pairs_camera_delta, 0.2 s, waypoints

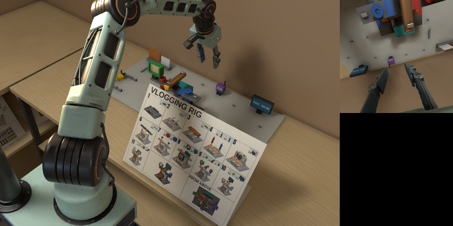R 155 -208 1245, 18 47 86, -80 -44 41, 52. Base. Camera 912, 5 -73 -69

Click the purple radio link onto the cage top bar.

position x=+43 y=-6 z=+31 rotation rx=+1.3 ry=+0.6 rz=-0.5 | base forward=+0 left=+0 turn_left=+0.0
